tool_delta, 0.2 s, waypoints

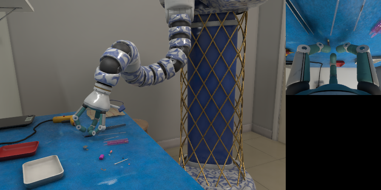R -204 270 694, -37 91 -16, -9 -21 -97, 16, tips 0 -16 133, 14 9 133, -14 8 132. Camera 290, -1 20 98, 100 4 0

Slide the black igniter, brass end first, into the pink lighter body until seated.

R503498509501500502501t500500500i500500500m500500500
